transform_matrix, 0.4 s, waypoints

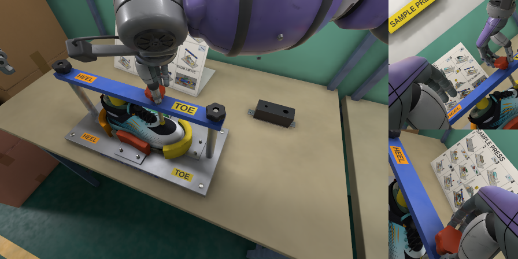R 458 85 225, -1 0 -100, 97 26 -1, 37, tips 14 21 124, 22 74 126, 3 72 125, -13 65 122. L 369 310 318, 28 -19 -94, -77 54 -34, 55, tips 15 -12 125, 21 -82 126, 4 -82 125, -13 -82 122. Base. Head 0 54. Camera 163 0 491, 58 0 -81, 0 -100 0
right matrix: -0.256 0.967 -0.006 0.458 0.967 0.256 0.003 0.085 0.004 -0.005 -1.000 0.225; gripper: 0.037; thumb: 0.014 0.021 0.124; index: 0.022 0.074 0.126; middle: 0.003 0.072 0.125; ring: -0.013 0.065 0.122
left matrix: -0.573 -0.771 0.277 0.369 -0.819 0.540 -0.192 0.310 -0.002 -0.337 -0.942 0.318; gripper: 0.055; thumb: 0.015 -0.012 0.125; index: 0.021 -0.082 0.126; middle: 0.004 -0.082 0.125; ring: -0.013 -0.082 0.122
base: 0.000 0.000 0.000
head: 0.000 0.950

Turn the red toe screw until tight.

right matrix: 0.566 0.825 -0.004 0.459 0.825 -0.566 -0.002 0.085 -0.004 -0.002 -1.000 0.225; gripper: 0.022; thumb: 0.020 0.063 0.106; index: 0.020 0.046 0.117; middle: 0.004 0.057 0.120; ring: -0.012 0.066 0.122
left matrix: -0.573 -0.771 0.277 0.370 -0.819 0.540 -0.193 0.310 -0.001 -0.337 -0.941 0.317; index: 0.020 -0.083 0.126; ring: -0.013 -0.083 0.122
